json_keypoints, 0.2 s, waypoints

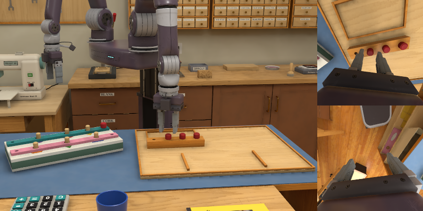R 323 -132 167, 0 0 -100, 0 100 0, 94. L 167 488 73, 0 0 -100, -60 80 0, 37. Base. Camera 925 1455 501, -57 -77 -27, -80 60 0
{"right": {"points": [323.5, -132.0, 287.1, 323.4, -189.2, 167.2, 323.4, -75.2, 167.0]}, "left": {"points": [167.6, 488.6, 192.8, 150.3, 511.2, 72.7, 184.5, 465.0, 72.9]}, "base": [0.0, 0.0, 0.000]}

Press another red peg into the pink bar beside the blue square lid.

{"right": {"points": [323.4, -132.3, 287.1, 323.3, -189.4, 167.1, 323.3, -75.4, 167.0]}, "left": {"points": [166.7, 488.6, 192.7, 149.8, 511.5, 72.6, 183.7, 465.1, 72.7]}}
